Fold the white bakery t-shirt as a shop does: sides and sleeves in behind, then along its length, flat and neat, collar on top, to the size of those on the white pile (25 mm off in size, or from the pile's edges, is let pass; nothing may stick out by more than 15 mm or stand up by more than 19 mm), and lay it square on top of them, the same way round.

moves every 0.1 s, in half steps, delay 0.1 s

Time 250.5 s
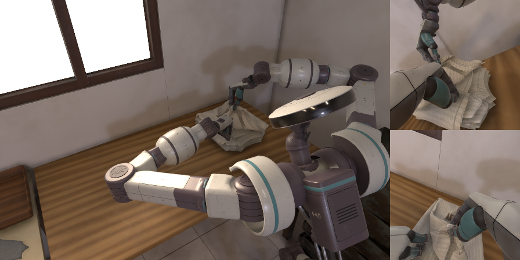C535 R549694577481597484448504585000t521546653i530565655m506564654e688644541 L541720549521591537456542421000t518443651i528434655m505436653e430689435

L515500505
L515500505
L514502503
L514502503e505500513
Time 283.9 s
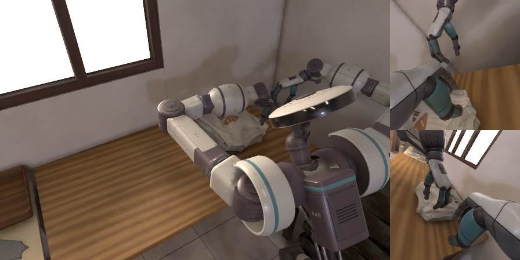C535 R619700595477597497403478509040t521528653i530588655m506588654e730662514 L590710568500600506452506412046t521475653i530409655m506409654e473656493

L499502509494524500500e497502499
L501504508494522500500e501508502
L501502508496520499500e503508503
L498504507496520499500
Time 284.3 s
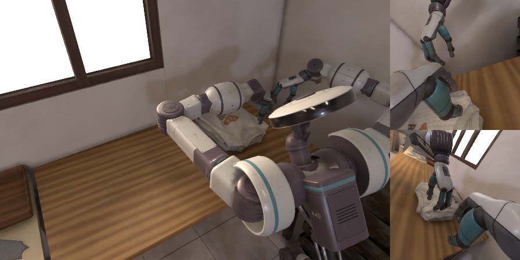C535 R619700595478597497403478509040t521528653i530588655m506588654e730662514 L590710570500600503438502422046t521475653i530409655m506409654e473657494

L498502507497518499500
L500504506497514499500
L500502506497512499500
L499500504498508501500
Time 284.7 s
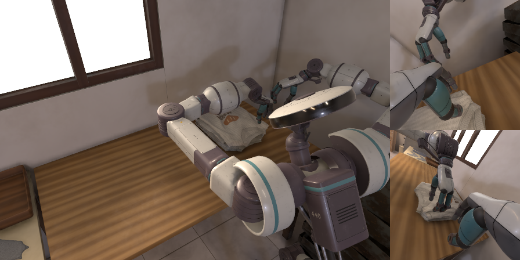C535 R619700595478597497403478509040t521528653i530588655m506588654e730662514 L590711571501600501428501430046t521475653i530409655m506409654e474660494

hold
hold
hold
L499506498498500501500
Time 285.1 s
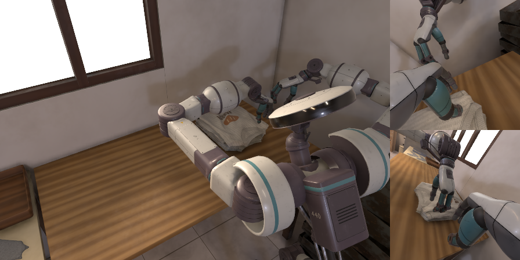C535 R619700595477597497403478509040t521528653i530588655m506588654e730662514 L590711572500600500427500432046t521475653i530409655m506409654e474660494

L499512498497500503500
L500516500497502503500
L500516500495502504500
L500520500496502506500e511496507
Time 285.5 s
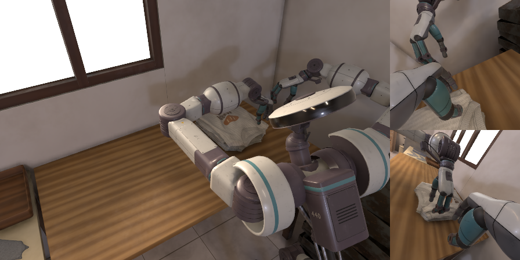C535 R619700595478597497403478509040t521528653i530588655m506588654e730662514 L590714571498600497426497433046t521475653i530409655m506409654e475661495

L500520500496502506500
L502518499496502506500
L500518500495502504500
L500516500497502503500
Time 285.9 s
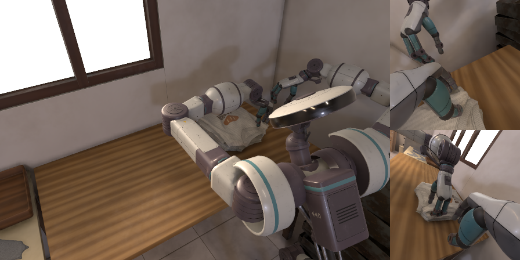C535 R619700595478597497403478509040t521528653i530588655m506588654e730662514 L590718571494600495425492434046t521475653i530409655m506409654e477661496

L498512501497502503500
L500506500
hold
hold
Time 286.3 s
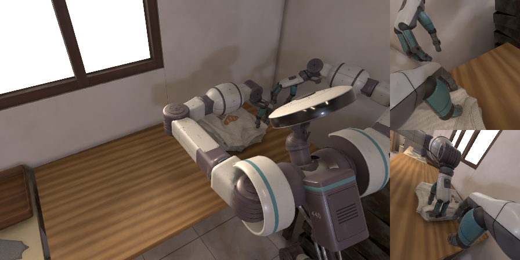C535 R619700595477597497403478509040t521528653i530588655m506588654e730662514 L590720571493599493425490435046t521475653i530409655m506409654e478662497

hold
Lt500496500i500504500m500503500
Lt500494500i500505500m500505500
Li500505500
Lt500496500i500505500m500505500
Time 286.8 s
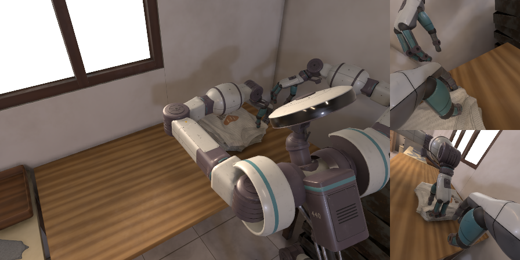C535 R619700595477597497403478509040t521528653i530588655m506588654e730662514 L590720571493599493425490435039t521471653i530412655m506411655e478662497

Lt500496500i500505500m500506500
Li500505500
Lt500496500i500506500m500506499
Lt500496500i500506500m500507499
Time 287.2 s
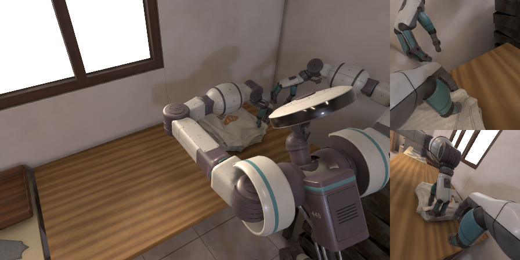C535 R619700595477597497403478509040t521528653i530588655m506588654e730662514 L590720571493599493425490435030t521467653i530418655m506415655e479662497

Lt500496500i500506500
Lt500496500i500506500m500506500
Lt500496500i500506500m500506500
Lt500495500i500507500m500506500
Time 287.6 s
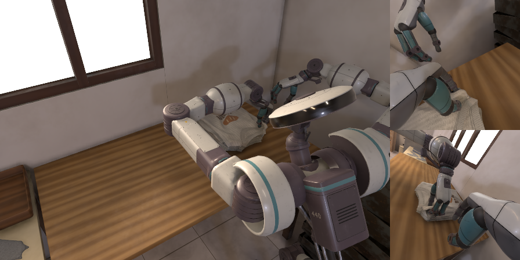C535 R619700595477597497403478509040t521528653i530588655m506588654e730662514 L590720571493599493425490435019t522463653i530425655m506421655e478662497

Lt500495500i500507499m500507499
Lt500495500i500508499m500507499
Lt500495500i500508499m500506500
Lt500494500i500508500m500505500
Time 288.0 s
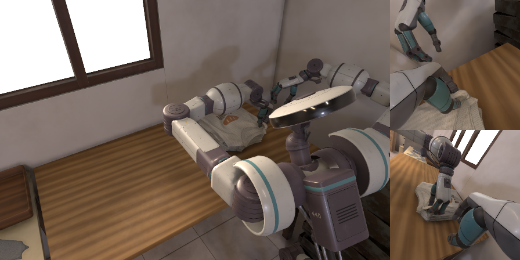C535 R619700595477597497403478509040t521528653i530588655m506588654e730662514 L590719571493599493425490435008t522458654i530431655m506428655e478662497

Lt500494500i500507499m500506500
Lt500493499i500507498m500506499
Lt500496499i500504499m500507499
Lm500507499
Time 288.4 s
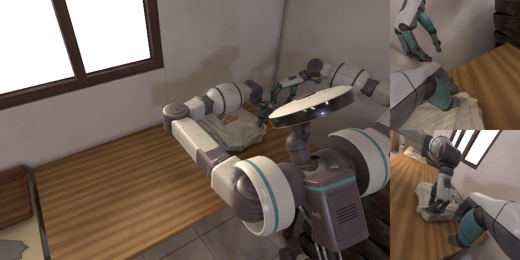C535 R619700595477597497403478509040t521528653i530588655m506588654e730662514 L590719571493599493425490435003t521457655i530434656m506433656e478661497

Lt500490497i499506498m500503498
Lt502476492i499515494m501507496
Lt503464486i498522490m501510494
Lt504461484i498525489m501512494
Li497524489
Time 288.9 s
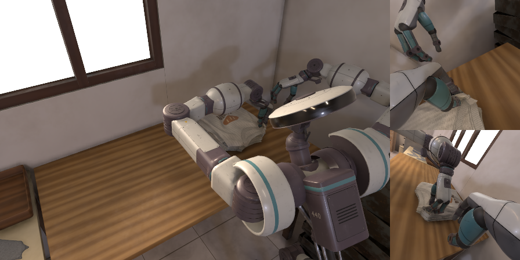C535 R619700595477597497403478509040t521528653i530588655m506588654e730662514 L590719571493599493425490435001t522456654i532436655m506434655e478661497

hold
L500504500
hold
hold
hold
hold
hold
hold
L500504500
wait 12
L500500500
L498496501
L497492499
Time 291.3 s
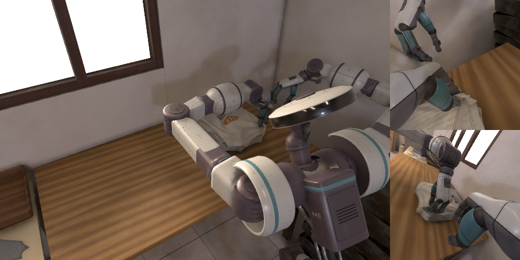C535 R619700595477597497403478509040t521528653i530588655m506588654e730662514 L589719571492599493425490435001t522456654i531436655m505434655e478661497

L497488499
L498484501
L498484501
L497486499
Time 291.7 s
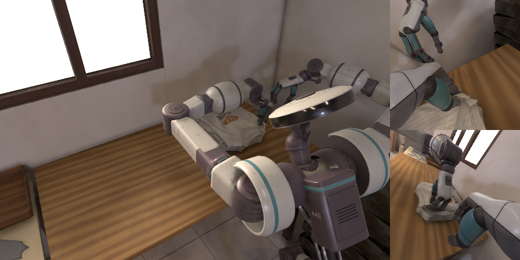C535 R619700595477597497403478509040t521528653i530588655m506588654e730662514 L589716571493599493425490435001t522456654i531436655m505434655e478660497

L497486499
L498488501e499486498
L498490501
hold
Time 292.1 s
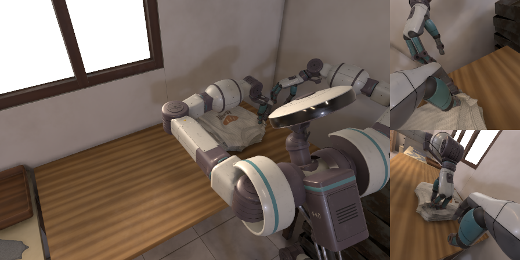C535 R619700595477597497403478509040t521528653i530588655m506588654e730662514 L589713571493599493425490435001t522456654i531436655m505434655e478658497

hold
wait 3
L497500497
L492500495
L488500491
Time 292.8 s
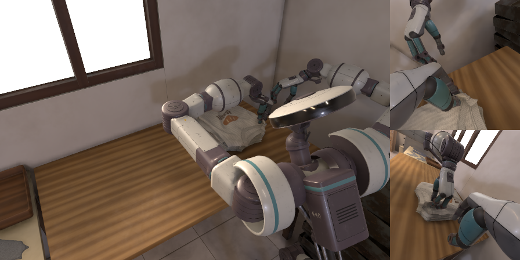C535 R619700595477597497403478509040t521528653i530588655m506588654e730662514 L588713571493599493425490435001t522456654i531436655m505434655e477658496

L488502491
L488504491
L488506491
L488506491
